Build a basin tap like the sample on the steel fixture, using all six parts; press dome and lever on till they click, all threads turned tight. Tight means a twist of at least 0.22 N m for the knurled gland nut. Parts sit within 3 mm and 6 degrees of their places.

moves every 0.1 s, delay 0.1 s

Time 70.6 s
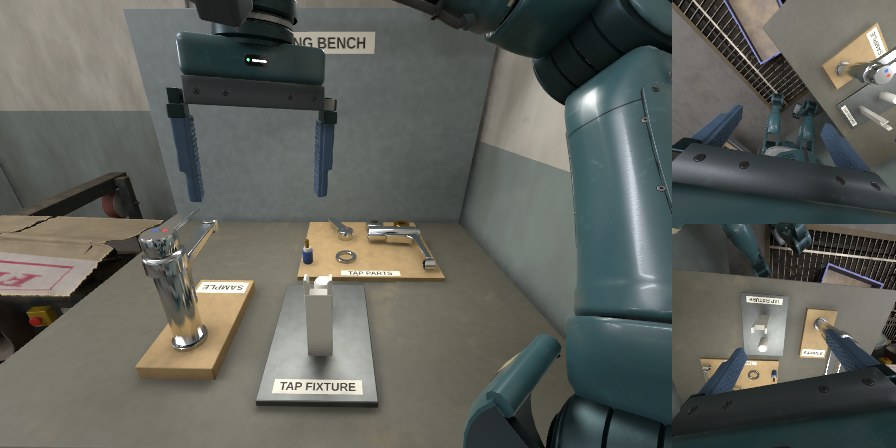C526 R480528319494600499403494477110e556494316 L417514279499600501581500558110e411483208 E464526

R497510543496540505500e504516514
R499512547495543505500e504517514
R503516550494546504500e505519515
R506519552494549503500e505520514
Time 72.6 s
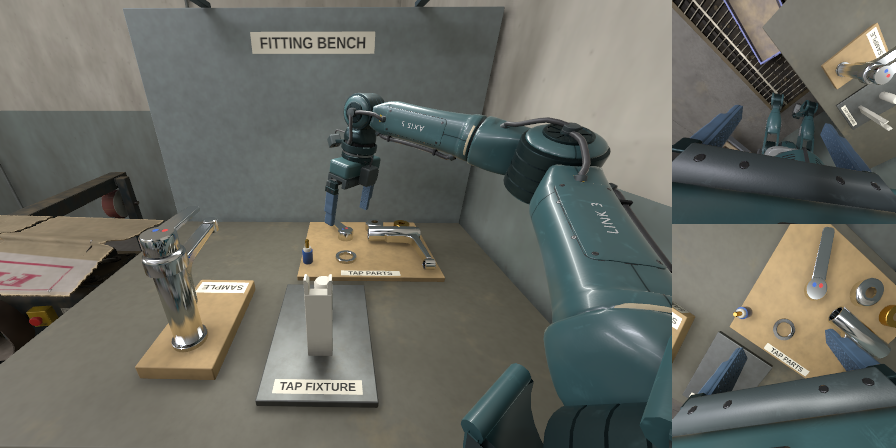C526 R507566391489599510567500575110e566524333 L417514279499600501581500558110e411483208 E464526

hold
R500508500500500500460
R500517499500501500460
R500522499500502500460
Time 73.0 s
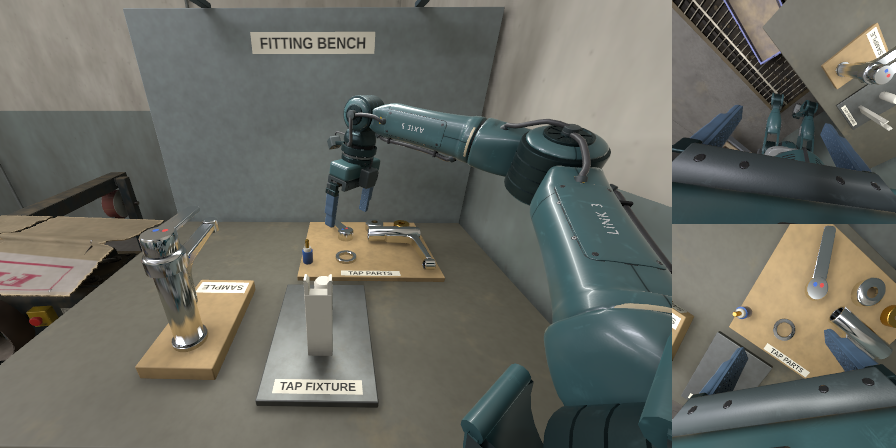C526 R507568391489599510567500575103e566524333 L417514279499600501581500558110e411483208 E464526

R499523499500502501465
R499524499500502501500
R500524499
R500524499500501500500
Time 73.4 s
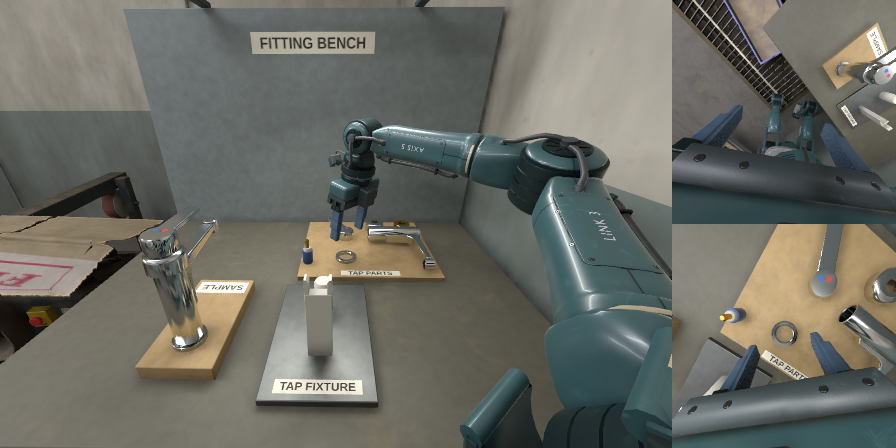C526 R507578390489599510569500573067e568528334 L417514279499600501581500558110e411483208 E464526

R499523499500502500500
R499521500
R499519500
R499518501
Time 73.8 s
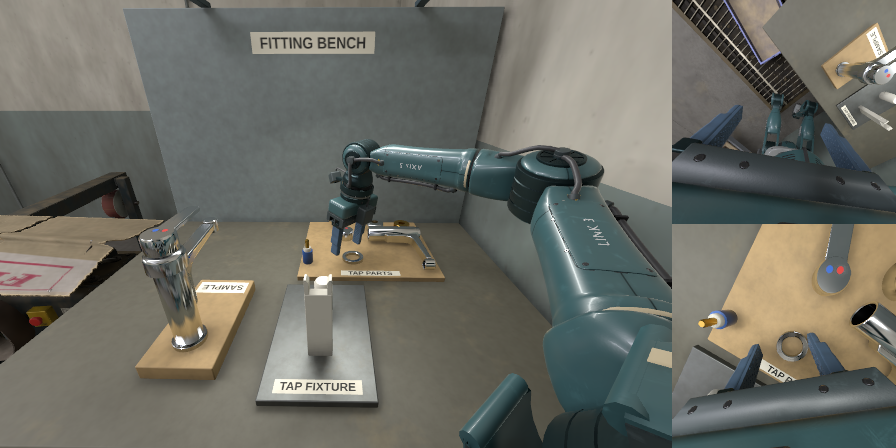C526 R507587390489599510570500571064e569531334 L417514279499600501581500558110e411483208 E464526

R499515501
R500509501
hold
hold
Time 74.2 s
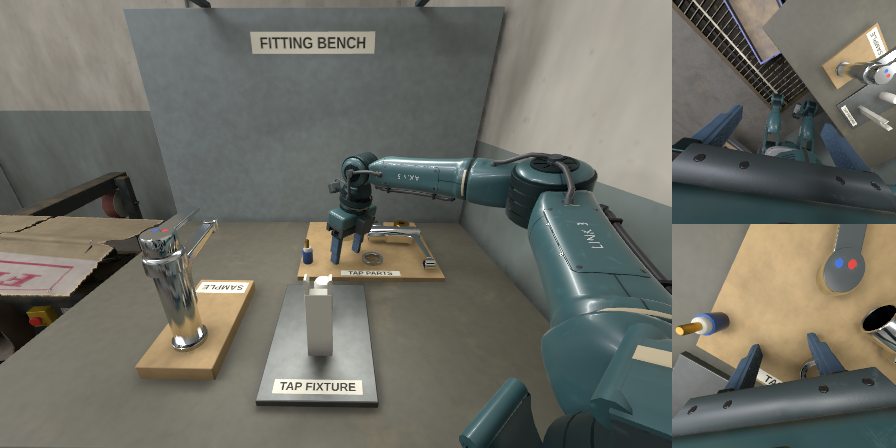C526 R506592390489599510570500571064e569533335 L417514279499600501581500558110e411483208 E464526

hold
R500488500
R501477499500499500500
R509472498499494498500
R519475497496489495500
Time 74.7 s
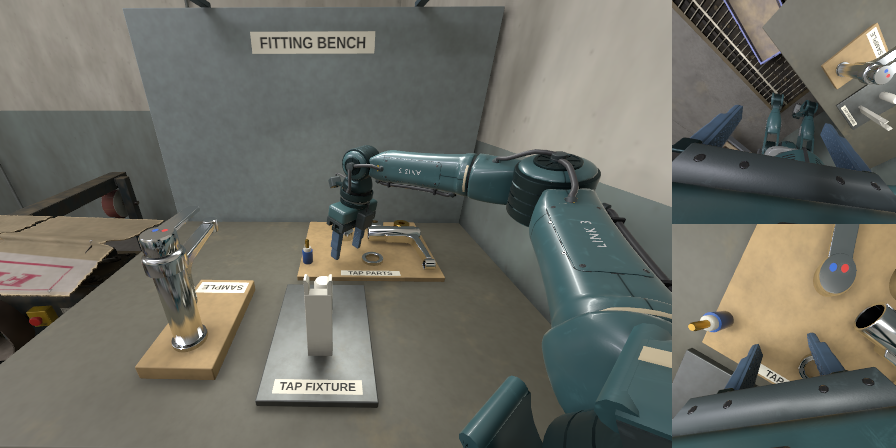C526 R506588390489599511570500572064e569532334 L417514279499600501581500558110e411483208 E464526

R528482496495486494500
R532489495495485493500
R528497496496487494500
R519502498497491495500
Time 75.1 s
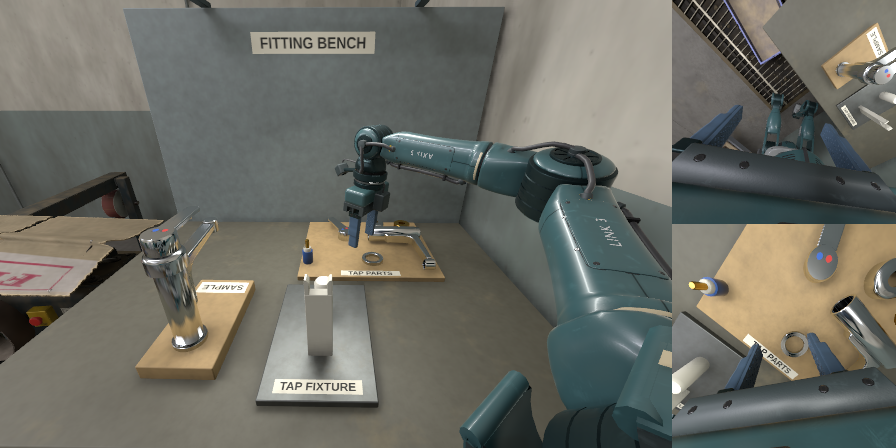C526 R517579388496600503555500583064e572531333 L417514279499600501581500558110e411483208 E464526

R510504499498495497500
hold
hold
hold
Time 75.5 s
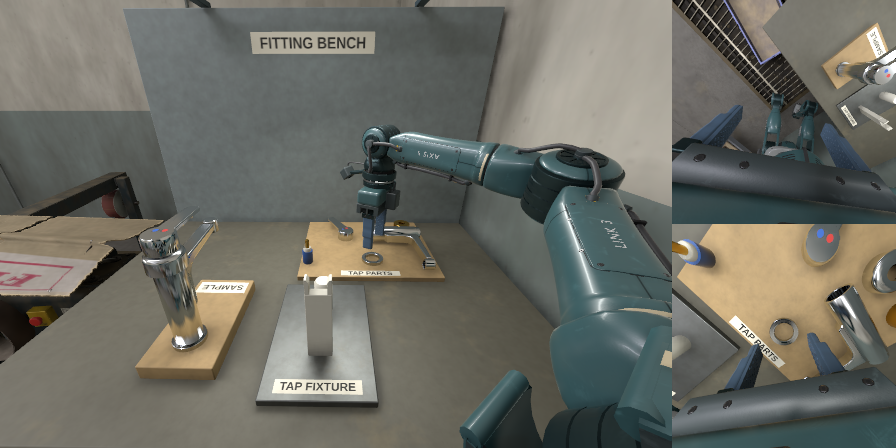C526 R522580388500600499547501588064e573531332 L417514279499600501581500558110e411483208 E464526

R500509500
R500518500
R500523500
R500521500e502504500
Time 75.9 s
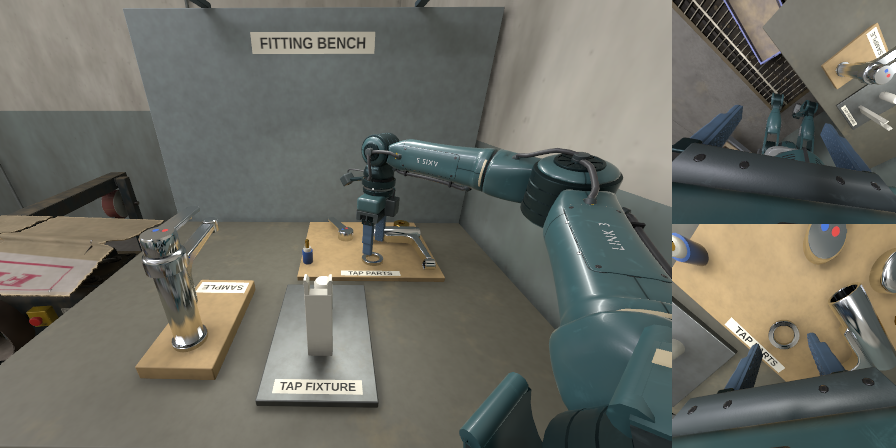C526 R522585388500600499548501588064e573532333 L417514279499600501581500558110e411483208 E464526

R500519499e501502500
R500514500
R500508500
R500503500
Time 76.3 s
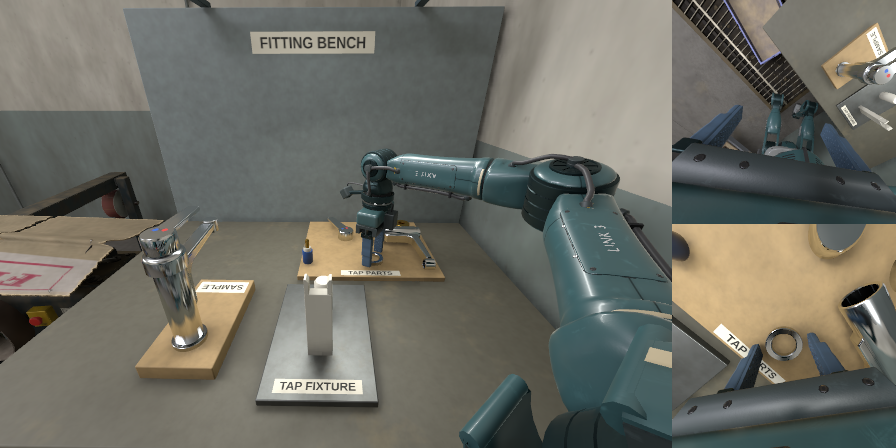C526 R522592387500600499547501588064e574534333 L417514279499600501581500558110e411483208 E464526

hold
hold
R500500500500500500495
hold
R500500500500500500495
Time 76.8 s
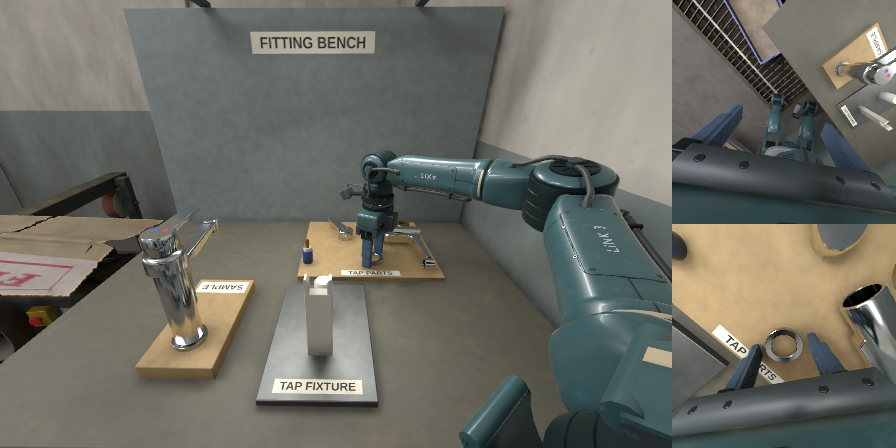C526 R522593387500600499548501588060e574534333 L417514279499600501581500558110e411483208 E464526

hold
R500500500500500500495
hold
R500500500500500500495
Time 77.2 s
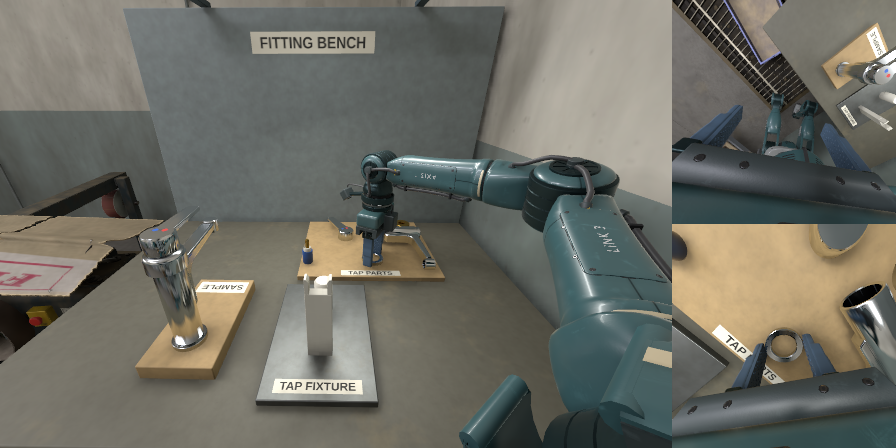C526 R522593387500600499548501588050e574534333 L417514279499600501581500558110e411483208 E464526

hold
hold
hold
R500494500500500500495
R500484500
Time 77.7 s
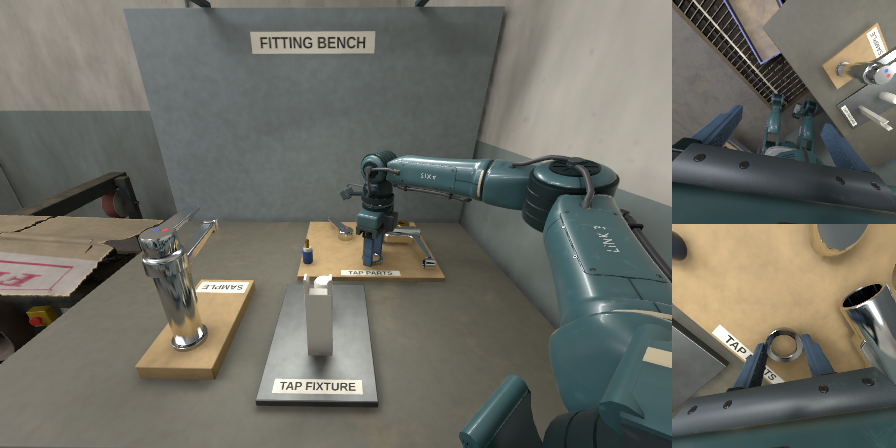C526 R522593387500600499548501588049e574534333 L417514279499600501581500558110e411483208 E464526

R498471498500502500500
R495462492500506500500
R490457485500509500500
R485457477500511499500
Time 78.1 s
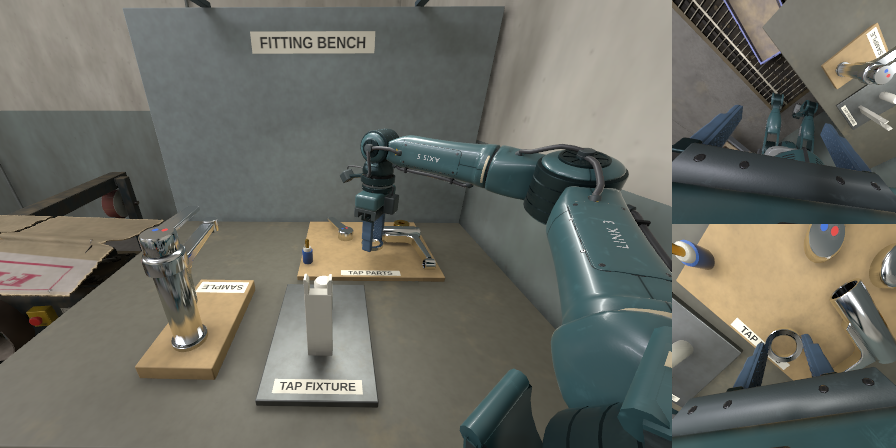C526 R521580385500600500553501585049e574531332 L417514279499600501581500558110e411483208 E464526

R481460470499512499500
R479463466499512500500e497482495
R477469463499512500500e496482495
R475474460499512500500
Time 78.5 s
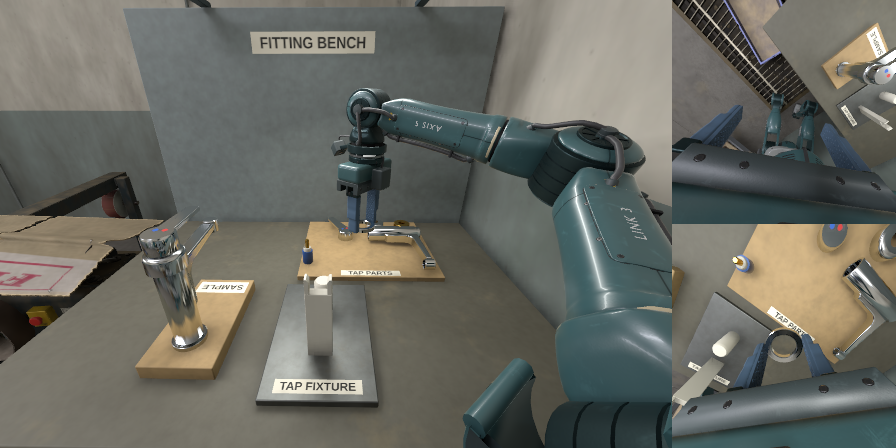C526 R512563373500600500566500575049e573524330 L417514279499600501581500558110e411483208 E464526

R473482458499512500500
R472492456500512500500
R475509460499512500500
R479527468499512500500
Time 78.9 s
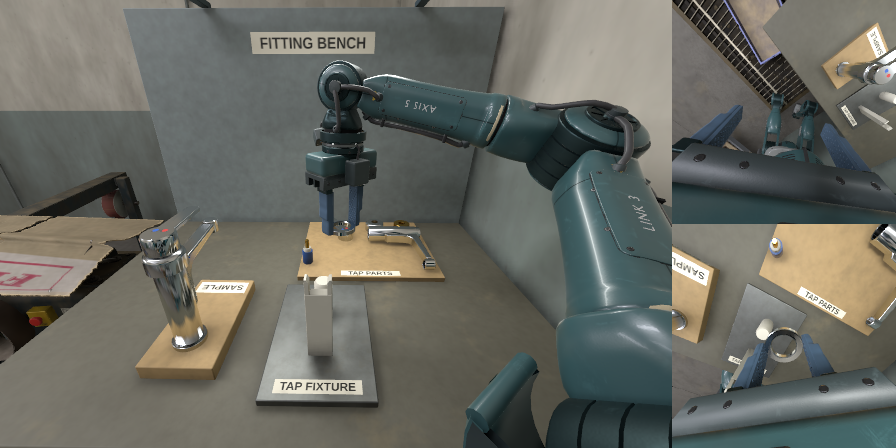C526 R501557355500600500579500562049e570519329 L417514279499600501581500558110e411483208 E464526

R487536480499510500500e498504503
R494532491499508500500
R498521497500505501500
hold
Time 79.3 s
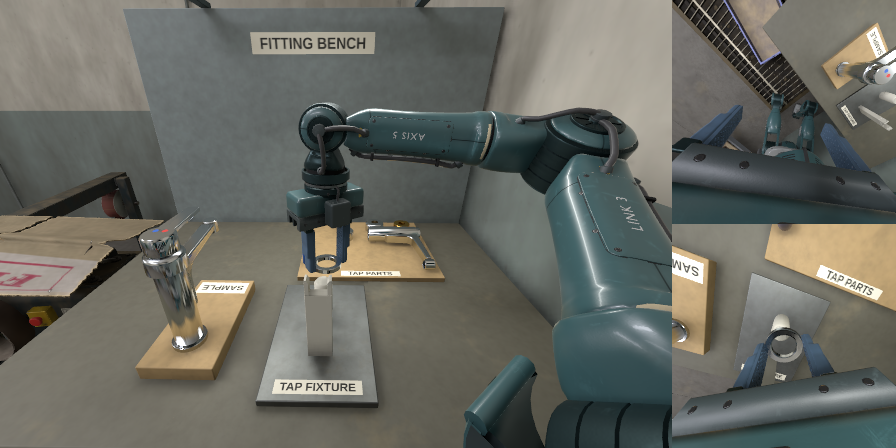C526 R496570347500600499586500551049e569520330 L417514279499600501581500558110e411483208 E464526

R500502500
R500500500
hold
R499504500
R496510500
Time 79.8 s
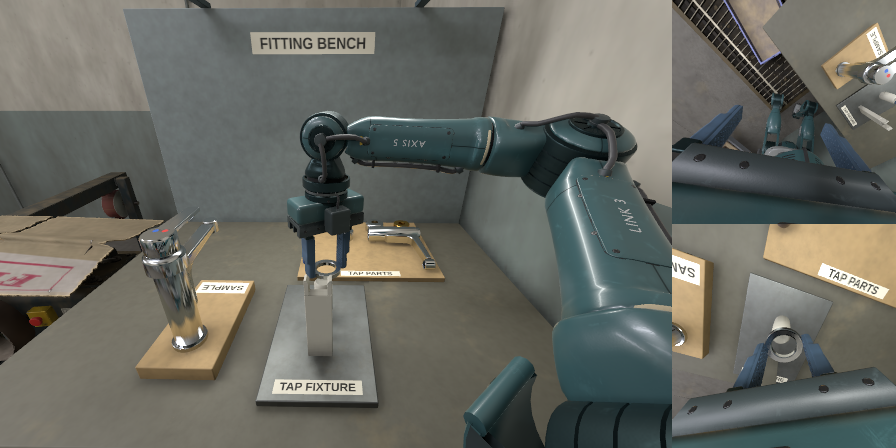C526 R496572347499600499587501550049e569521331 L417514279499600501581500558110e411483208 E464526

R496517501
R498520501
R499523500
R499527500
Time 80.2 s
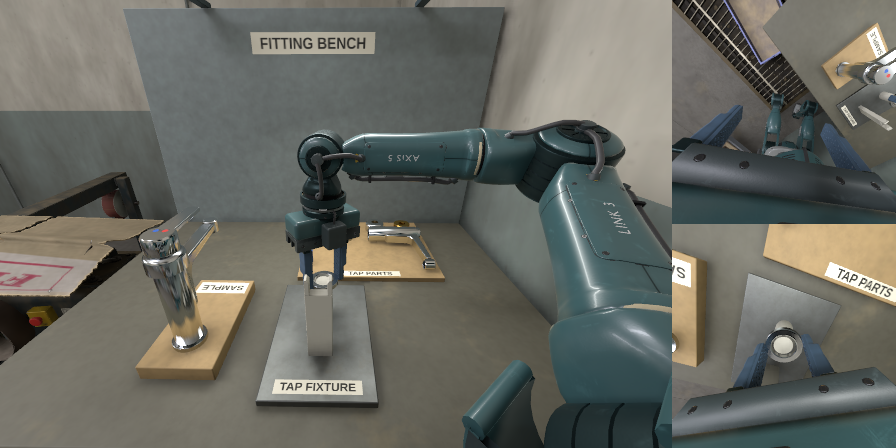C526 R494578348500600499587501550049e568523332 L417514279499600501581500558110e411483208 E464526

R500529500
R501526500
R500520500e500503501
R500515500500501500500
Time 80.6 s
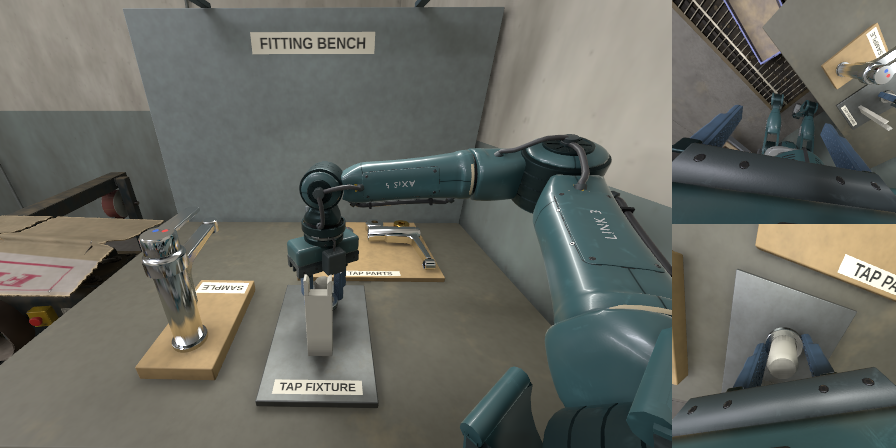C526 R494591347500600499586501550049e568527333 L417514279499600501581500558110e411483208 E464526

R500509500
hold
hold
hold
R500504499499500500526
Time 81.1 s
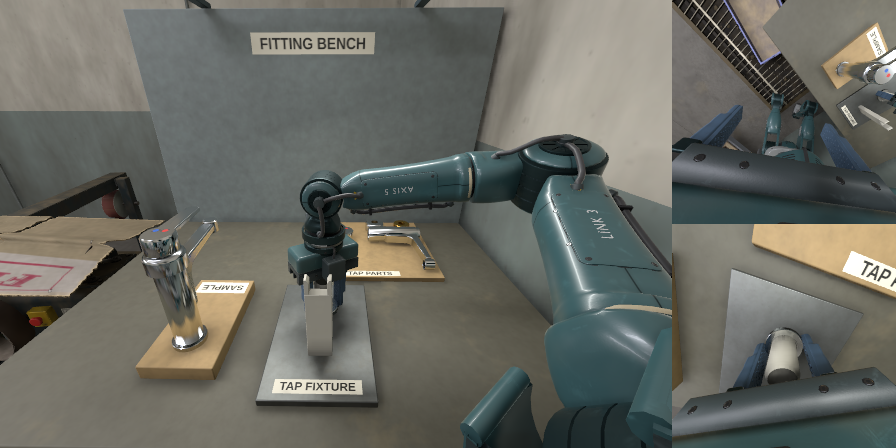C526 R494593348500600500587501550049e568527334 L417514279499600501581500558110e411483208 E464526

hold
hold
hold
hold
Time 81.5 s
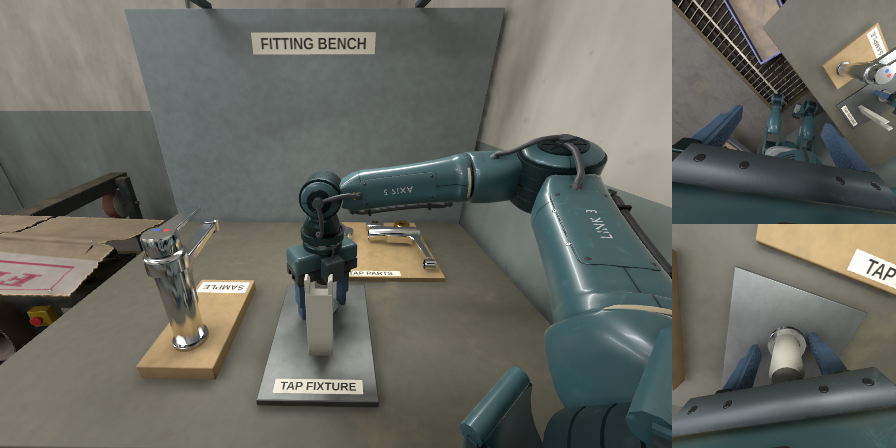C526 R494593347499600499587501550071e568527334 L417514279499600501581500558110e411483208 E464526

hold
R503497502
R503486502
R501473501499501500500
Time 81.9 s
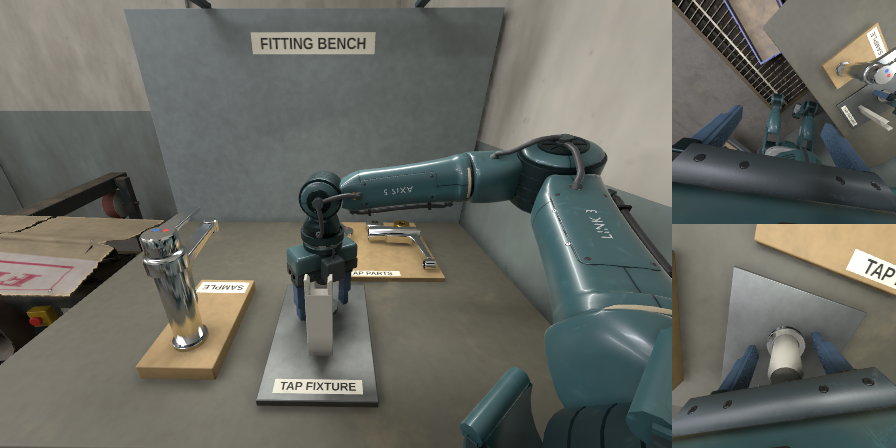C526 R494593347500600499587501550075e568527334 L417514279499600501581500558110e411483208 E464525

R500465500499503499500
R500466500498508499500
R500471501496514498500
R501476503494517498500
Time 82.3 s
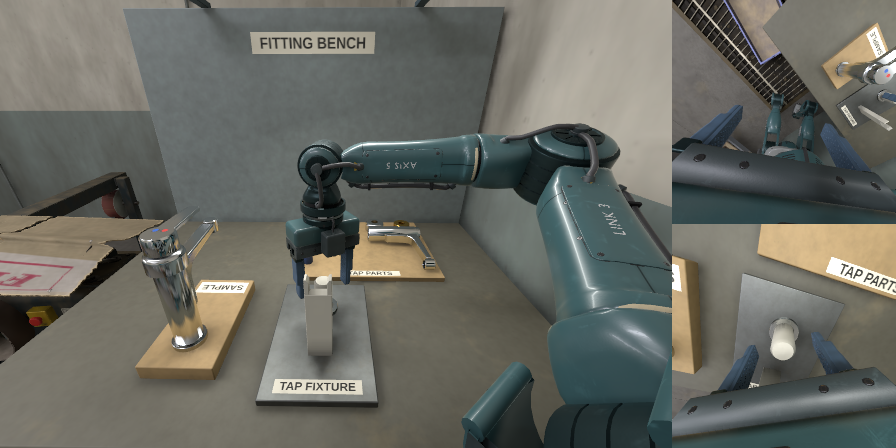C526 R495580348500600498589501545075e568524332 L417514279499600501581500558110e411483208 E464526

R501478506493518498500
R502480510493518499500
R503484514493518499500e495493499
R505489518493518499500
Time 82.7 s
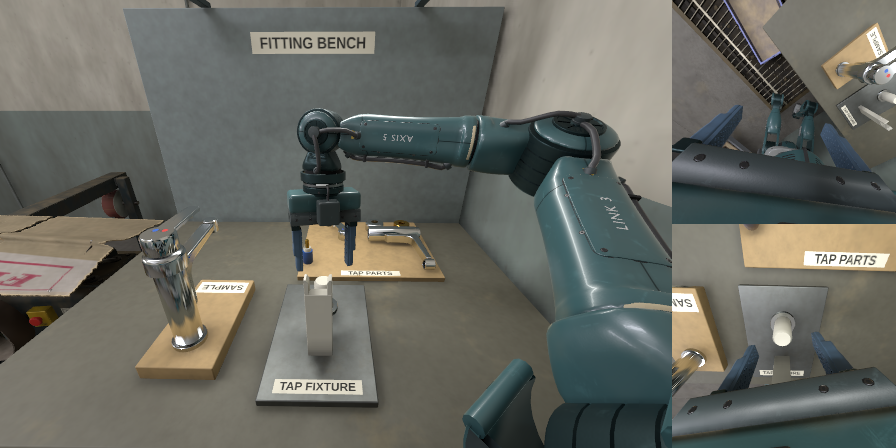C526 R495570350501599488598502520075e566521332 L417514279499600501581500558110e411483208 E464526

R506494520493518500500
R507498521493518501500
R509501522493518501500
R509502522494518501500
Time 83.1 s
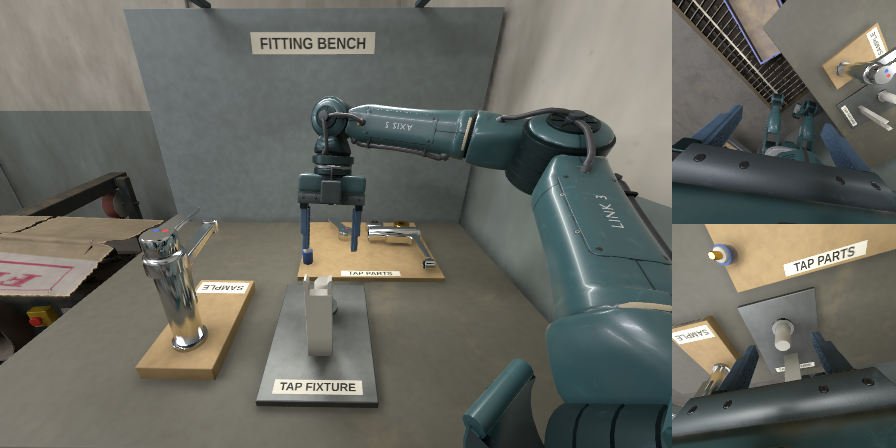C526 R497567357497598479600503496075e565521332 L417514279499600501581500558110e411483208 E464526

R509504522494518501500
R510505521493518502500
R511505521493518503500
R512505521494518504500
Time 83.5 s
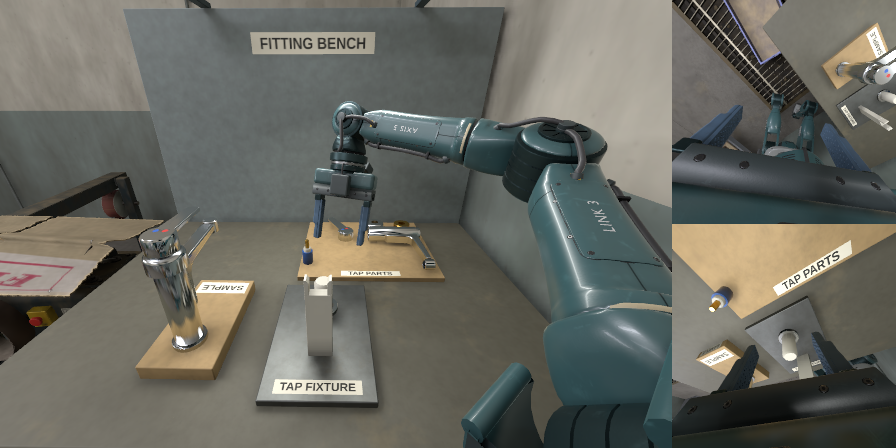C526 R502568367487595471594503467075e565524333 L417514279499600501581500558110e411483208 E464526

R512506521494517504500
R513506522494518504500
R514506522494518504500
R515506521495518505500
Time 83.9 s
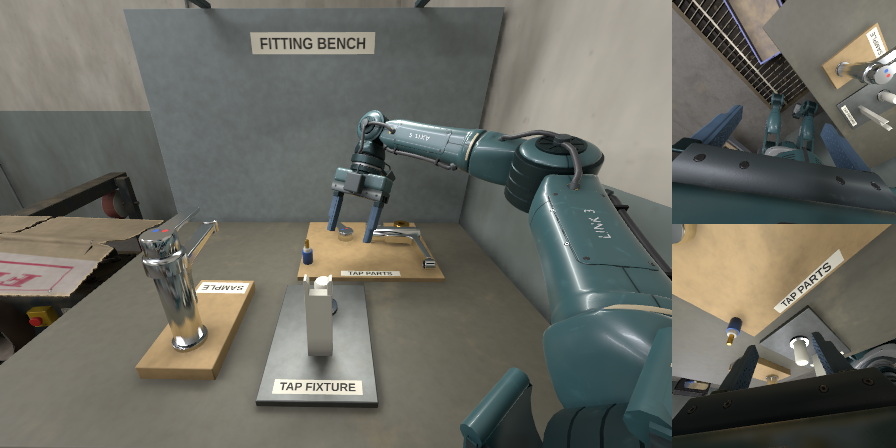C526 R507571376473591468582504443075e567528334 L417514279499600501581500558110e411483208 E464526

R515505521495517506500
R516505522495518506500
R516505522495518506500
R517505522496517506500
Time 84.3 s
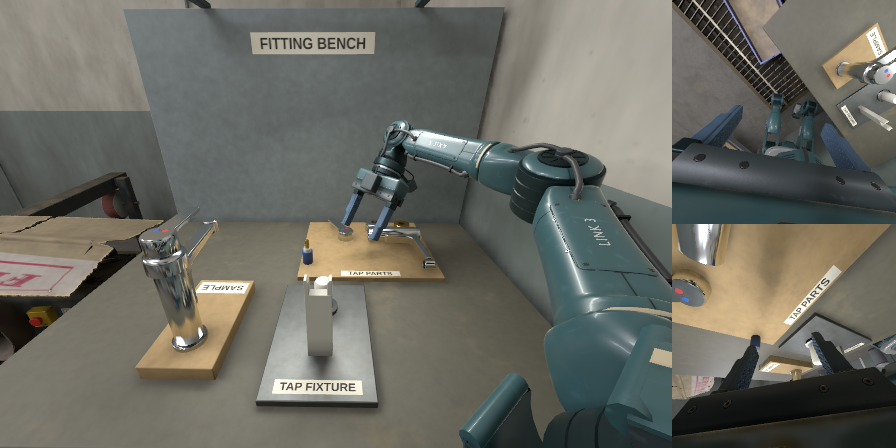C526 R513573384459586469566505425075e570532334 L417514279499600501581500558110e411483208 E464526

R518505522496517507500
R519505522497518508500
R521504523497518508500
R521503523497517508500
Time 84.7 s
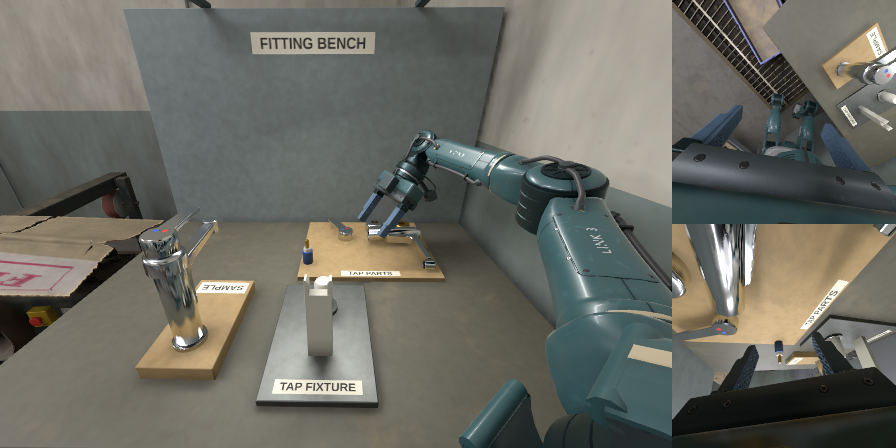C526 R522575394442579479541505409075e573536333 L417514279499600501581500558110e411483208 E464526

R522503523498517508500
R523503523499517508500
R524502523499517509500
R522502520499515508500
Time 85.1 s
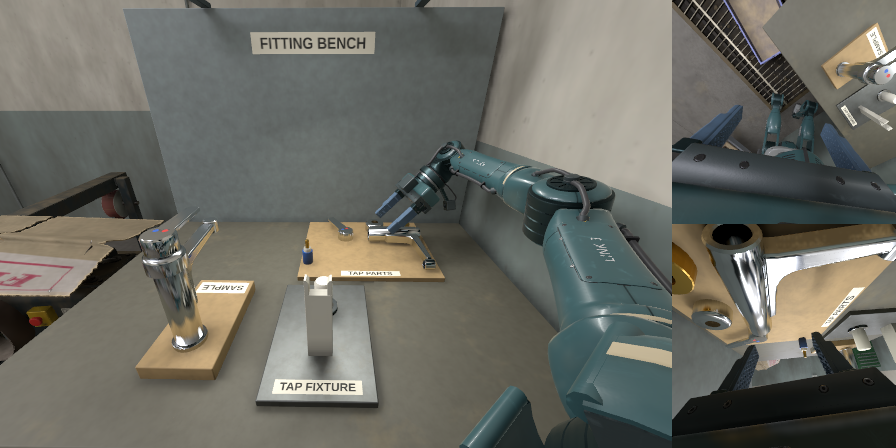C526 R531577404429570493516506402075e576540333 L417514279499600501581500558110e411483208 E464526

R518501516500512506500
R511500510500507503500
R505500504500503502500
hold
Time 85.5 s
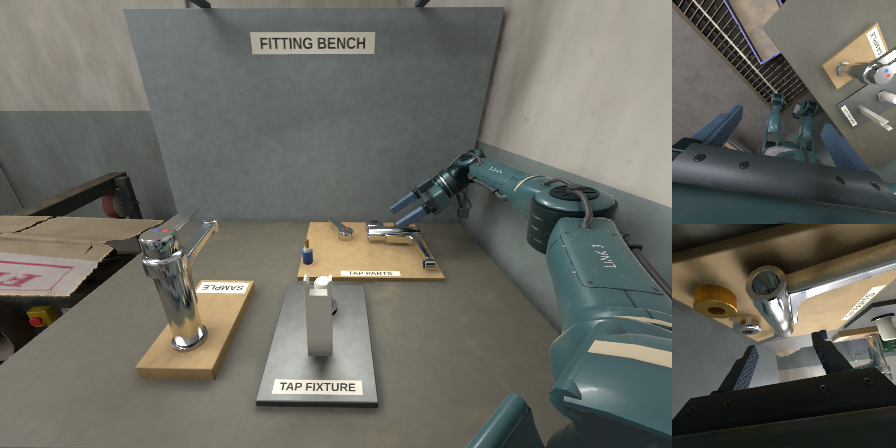C526 R539577411423564505498506400075e577543333 L417514279499600501581500558110e411483208 E464526

hold
hold
hold
R498510499500500499494
R496519497
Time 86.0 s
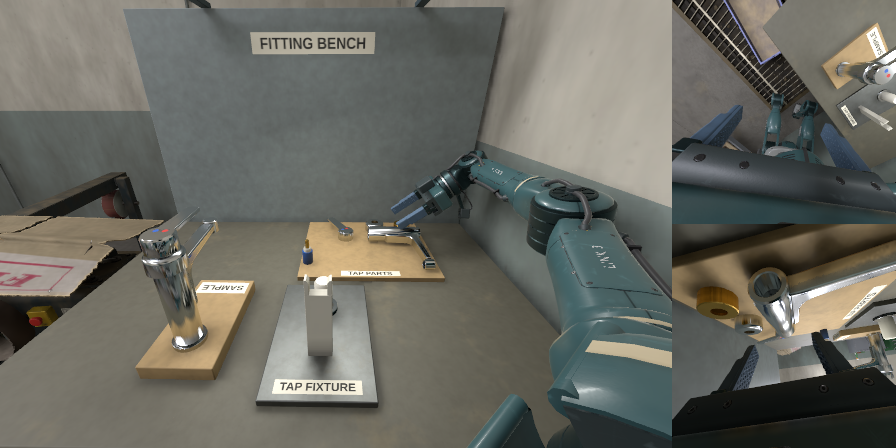C526 R539577411423563506498506400075e578543332 L417514279499600501581500558110e411483208 E464526

R495523497500499500500e504504497
R496522498
R496519499
R497516500
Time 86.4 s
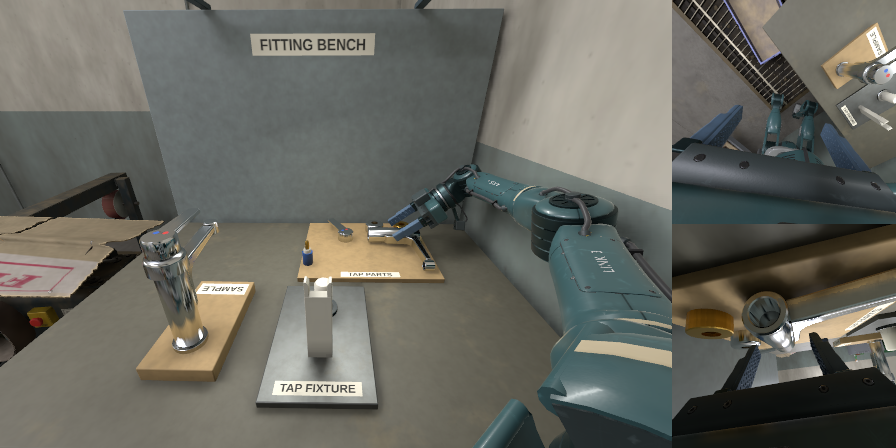C526 R537587410423563505499506400069e579546332 L417515279499600501581500558110e411483208 E464526

R499509500
hold
hold
hold
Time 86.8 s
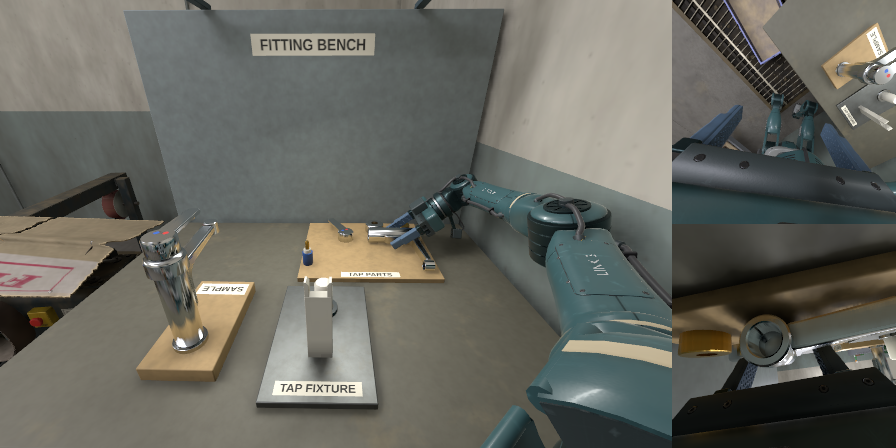C526 R536591410423563505499506400069e579548332 L417515279499600501581500558110e411483208 E464526

R500500501500500500460
R500500500500500500460
R499500500500500500460
R500500500500500500460
R500500500500500500460
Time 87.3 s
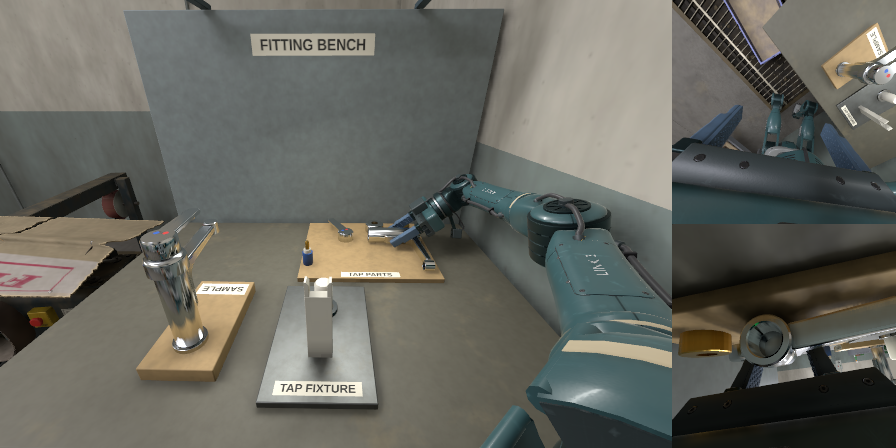C526 R536591410423563505499506400049e579547332 L417515279499600501581500558110e411483208 E464526

R500500500500500500490
R500494500500500500490
R500484500500500500490
R493472498500500497500
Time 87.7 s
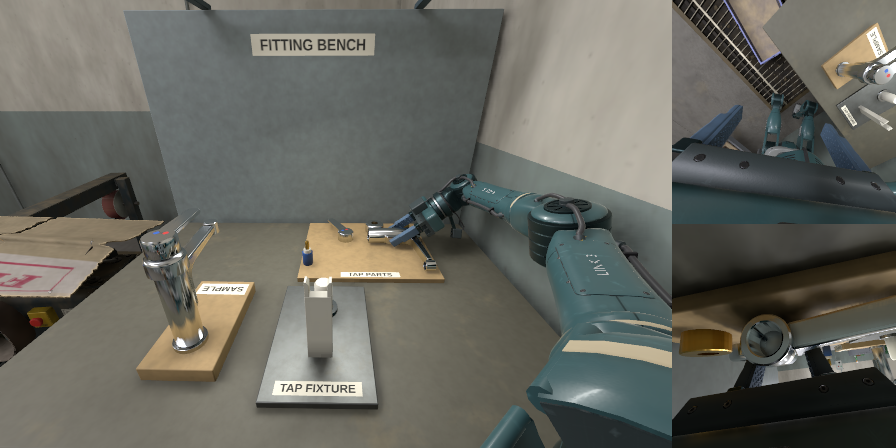C526 R536591410423564505499506400048e579547332 L417515279499600501581500558110e411483208 E464526

R482465496499500492500
R471463493499500487500
R465465488498500484500
R464468483498500482500e488470499
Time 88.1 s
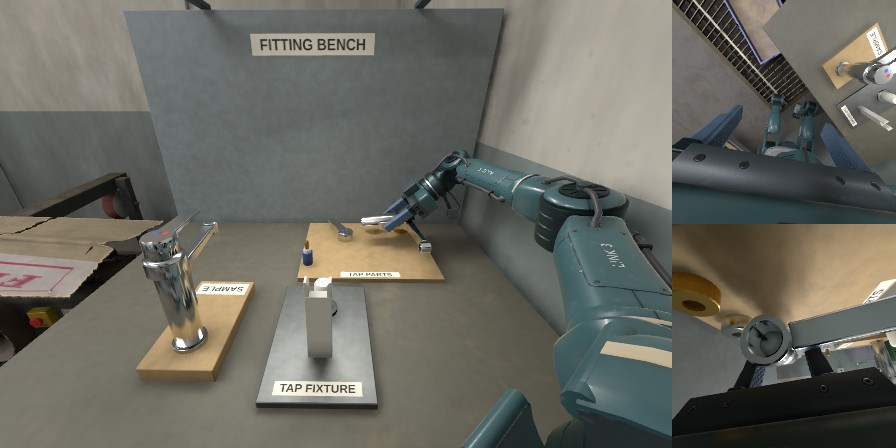C526 R530579409430571505499506400048e579540331 L417515279499600501581500558110e411483208 E464526

R466474480498500481500e484473500
R468476477499501481500e484477501
R470479474499501481500e483478501
R472482472499500481500e480475500
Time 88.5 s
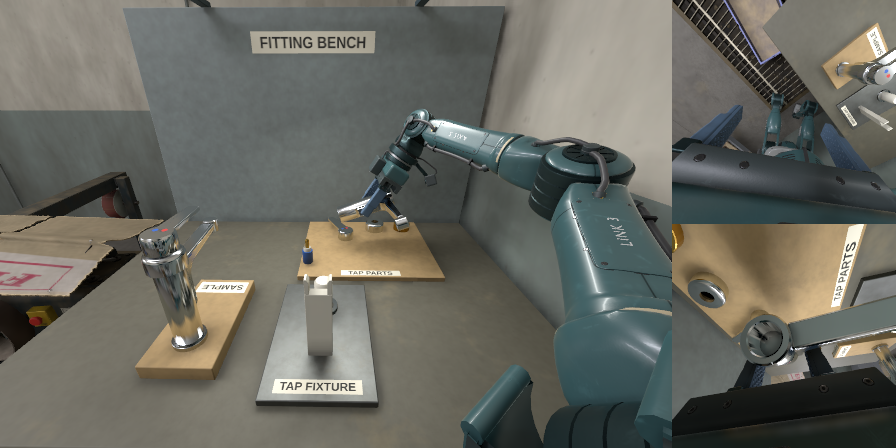C526 R515566401452588504499504400048e574528331 L417514279499600501581500558110e411483208 E464526

R475485470498500481500e476472499
R478488469498500481500e475473497
R481490469498500481500e474476496
R484492468498501481500e474478496
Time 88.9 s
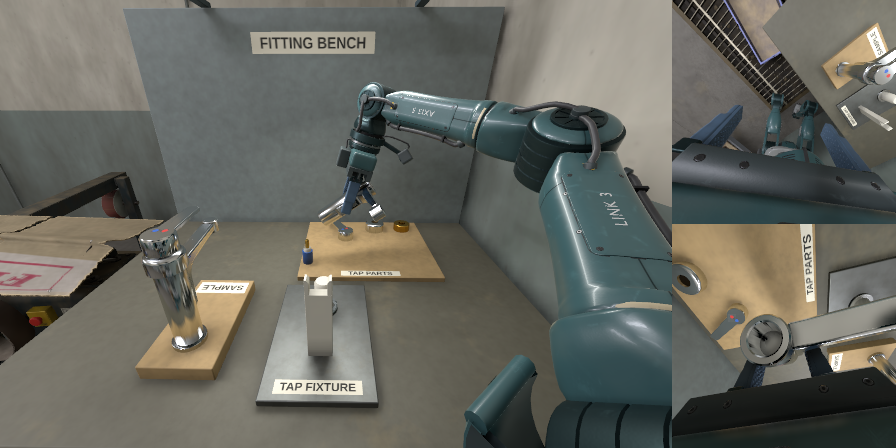C526 R504560389478597503499503400048e565518331 L417514279499600501581500558110e411483208 E464526

R486493467499501480500
R489494467499500480500
R491496467499500481500
R493497467498500481500
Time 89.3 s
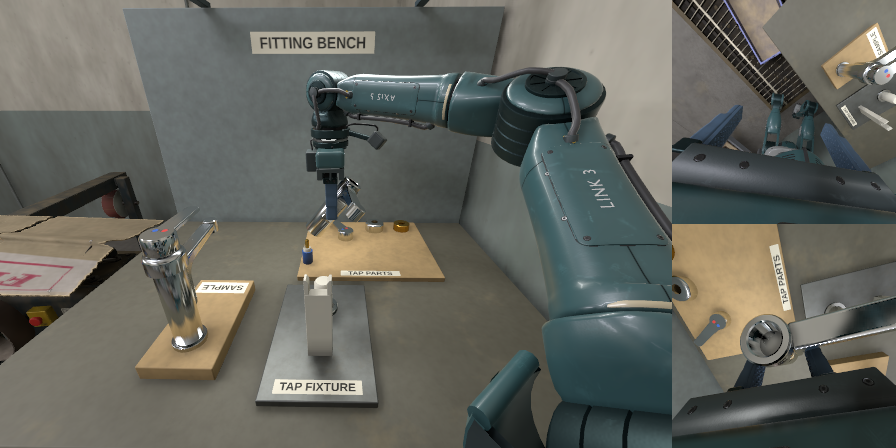C526 R498558376506600502499502400048e554509329 L417514279499600501581500558110e411483208 E464526

R495498467498500481500
R496499468499500481500
R499500468499501481500
R500500468499501481500
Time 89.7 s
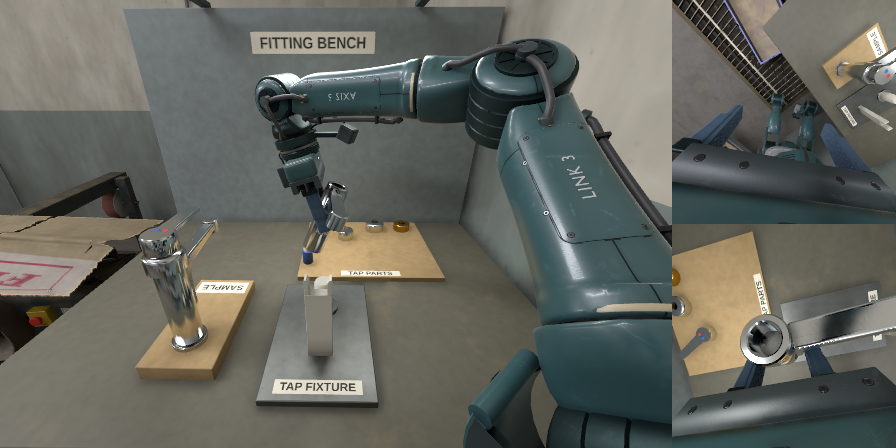C526 R496558364530595501499501400048e544504326 L417514279499600501581500558110e411483208 E464526

R501500470499500481500
R502500474499500483500
R502500480499500487500
R502500488499500492500
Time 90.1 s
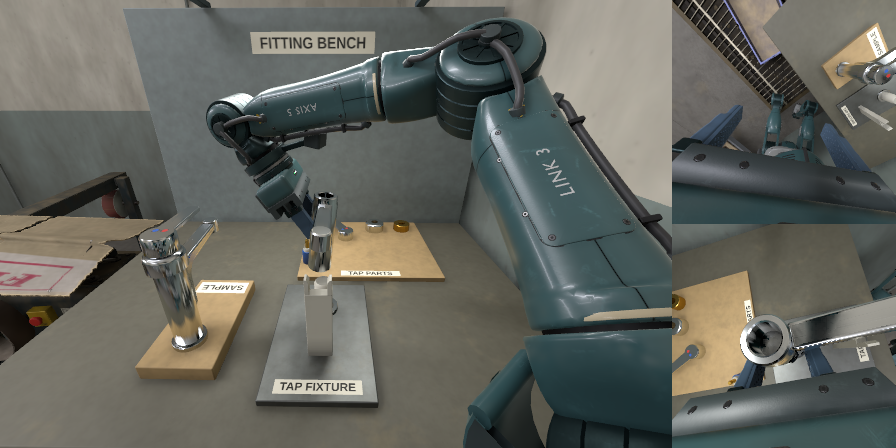C526 R496558350557582500498501400048e534501324 L417514279499600501581500558110e411483208 E464526

R501499494499500496500
hold
hold
hold
